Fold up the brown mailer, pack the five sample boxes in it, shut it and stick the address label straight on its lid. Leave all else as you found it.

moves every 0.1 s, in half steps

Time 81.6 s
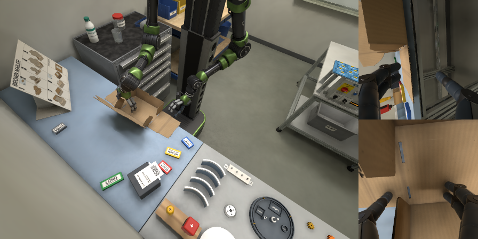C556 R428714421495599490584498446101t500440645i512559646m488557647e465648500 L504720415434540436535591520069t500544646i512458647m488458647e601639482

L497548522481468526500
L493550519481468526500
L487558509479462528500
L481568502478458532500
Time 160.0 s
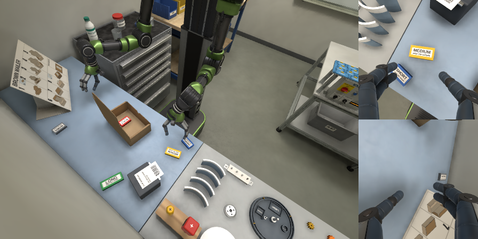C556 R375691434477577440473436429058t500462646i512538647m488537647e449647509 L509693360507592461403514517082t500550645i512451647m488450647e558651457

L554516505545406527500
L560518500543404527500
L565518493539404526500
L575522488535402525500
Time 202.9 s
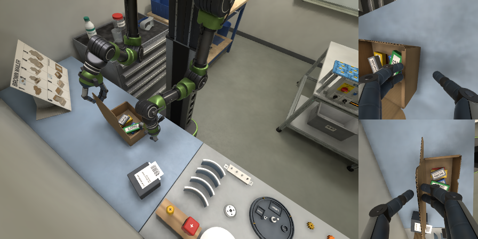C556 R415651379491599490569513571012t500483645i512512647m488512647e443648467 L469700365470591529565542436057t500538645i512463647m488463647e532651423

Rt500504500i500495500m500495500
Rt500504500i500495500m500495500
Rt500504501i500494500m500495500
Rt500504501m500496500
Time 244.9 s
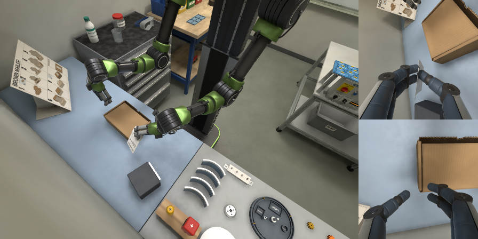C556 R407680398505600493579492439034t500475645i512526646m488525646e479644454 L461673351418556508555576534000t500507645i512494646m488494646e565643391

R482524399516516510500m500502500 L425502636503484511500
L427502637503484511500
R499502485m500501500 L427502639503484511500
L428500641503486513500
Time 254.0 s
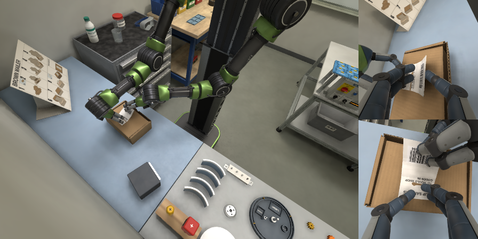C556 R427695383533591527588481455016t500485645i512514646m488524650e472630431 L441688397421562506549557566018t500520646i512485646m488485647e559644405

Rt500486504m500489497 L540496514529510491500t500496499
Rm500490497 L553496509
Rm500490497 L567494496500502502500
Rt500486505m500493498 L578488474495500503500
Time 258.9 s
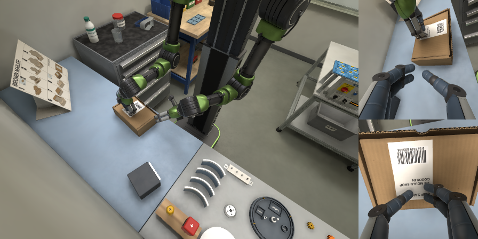C556 R440696397501600497576497436021t500481644i512520646m488519646e495649462 L485678374423563506551556565014t500516645i512485646m488485647e587651409

R506514508t500487501i500505500m500508501
Rt500488502i500504501m500507501
Rt500488502m500507501
R499512506502502499500t500488503i500504501
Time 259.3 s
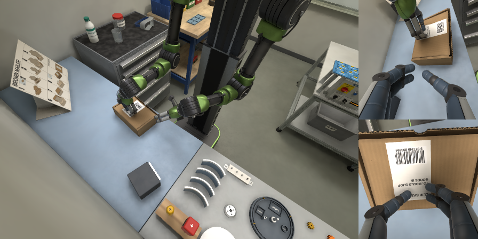C556 R440696397502600497576497436027t500478644i512522646m488522646e495649462 L485678373422563506551556565014t500516645i512485646m488485647e587651409

R494510499t500487503m500506502
R486508488504502501500i500504501m500506502
R477508478t500486503
R472508471t500493502i500501500m500504501
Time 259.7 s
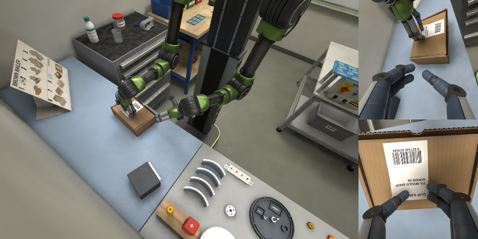C556 R438696395501600499576498435035t500472645i512525647m488525647e493648459 L485677374422563506551556565014t500516645i512485646m488485647e587651409

R471508468t500503500i500496499m500498500
R471508468t500510498i500492498m500494499
R470508470t500516496i500489497m500489497
R473508469t500516495i500490497
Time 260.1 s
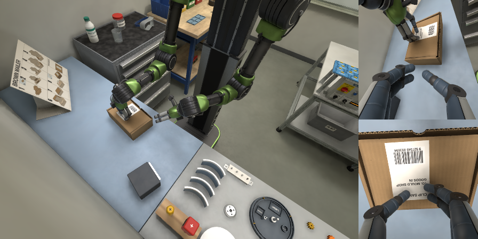C556 R433696390501600499576498435028t500476645i512517645m488525646e490646454 L485678374423563506551556565014t500516645i512485646m488485647e587651409

R473506469t500510497i500496499m500492498
R475504469t500502500i500505502m500496500
R474500473500500500500t500501500
R481488479i500506502m500496500
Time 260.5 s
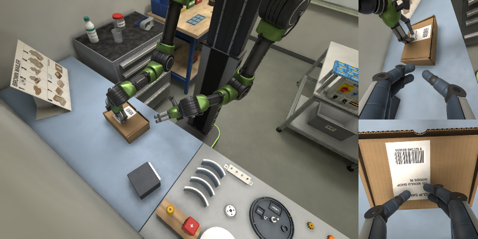C556 R429696384502600499576498435029t500476645i512519646m488526646e486644448 L485678374423563506551556565014t500516645i512485646m488485647e587651409

R488468489t500501500
R495460495t500500501i500502500m500498500
R500466500t500498501i500504500
hold
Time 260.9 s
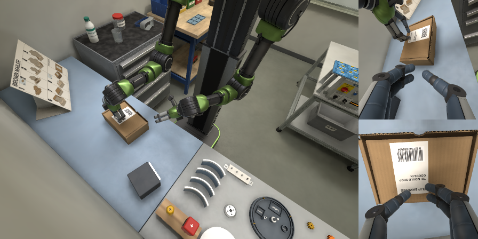C556 R428691383502600499576498435029t500476645i512522646m488523646e485643446 L485678374423563506551556565014t500516645i512485646m488485647e587651410

hold
hold
hold
R490476522t500495500i500504500m500505500 Lt500505500i500495500m500496500
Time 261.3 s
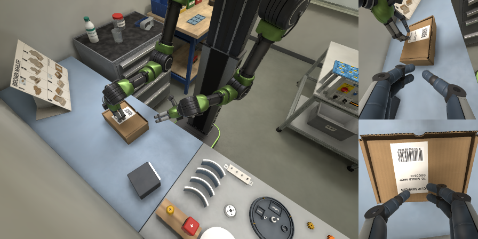C556 R427691383502600499576498435031t500475645i512524646m488523646e485643446 L485678374423563506551556565014t500516645i512485646m488485647e587651410

R481454545t500487500i500512500m500513500 Lt500513500i500487500m500487500
R468444572t500479500i500520500m500521500 Lt500521500i500479500m500479500
R460450589t500474500i500526500m500526500 Lt500526500i500474500m500474500
R455456600t500473500i500528500m500528500 Lt500522500i500477500m500477500
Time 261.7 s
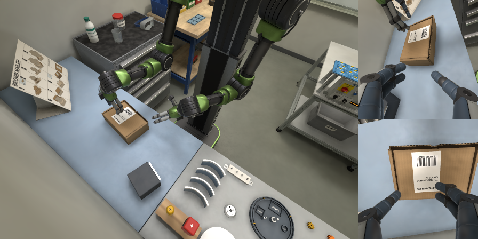C556 R422682395501600498576498435076t500452646i512545647m488546647e484645451 L485678374423563506551556565058t500539646i512464647m488463647e587651410

R452458602 Li500484500
R452458602 Lt500507500
R454458602
R454458602
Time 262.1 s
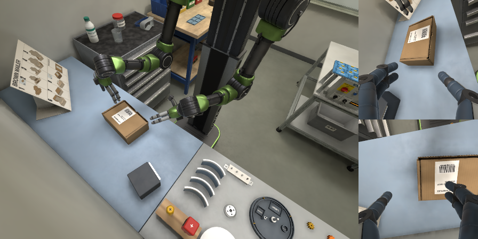C556 R414675412502600498576497435105t500438646i512561646m488561647e484647458 L485678374423563506551556565079t500549646i512452647m488453647e587651410

R456460596
R468472570
R485484537
hold
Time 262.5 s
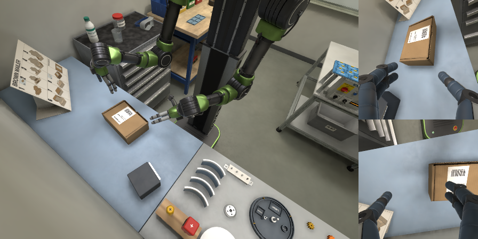C556 R409671423502600498576498435106t500438646i512561646m488561647e483647462 L485678374423563506551556565079t500549646i512452647m488452647e587651409

hold
hold
hold
hold
L505498503
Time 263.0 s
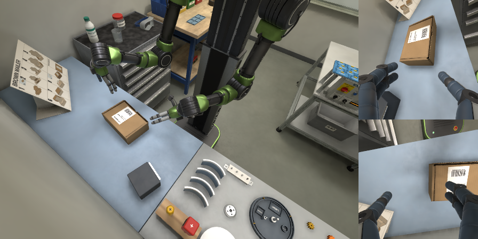C556 R409671423502600499576498435106t500438646i512561646m488561647e483647462 L485678374423563506551556565079t500549646i512452647m488452647e587651409

hold
L506498501
hold
hold
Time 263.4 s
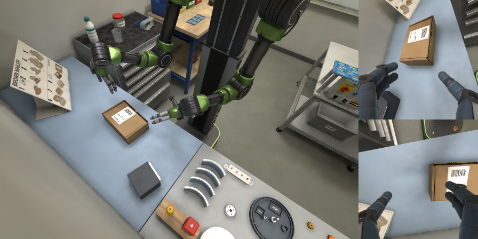C556 R409671423502600499576498435106t500438646i512561646m488561647e483647462 L486678374423563506551556565079t500549646i512452647m488452647e587651410

hold
hold
hold
hold
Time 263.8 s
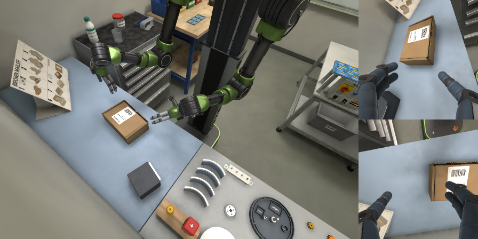C556 R409671423502600499576498435106t500438646i512561646m488561647e483647462 L486678374423563506551556565079t500549646i512452647m488452647e587651410

hold
hold
hold
hold
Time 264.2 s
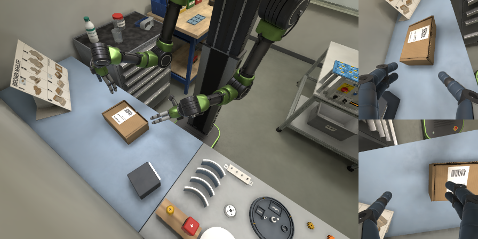C556 R409671423502600499576498435106t500438646i512561646m488561647e483647462 L486678374423563506551556565079t500549646i512452647m488452647e587651410

done
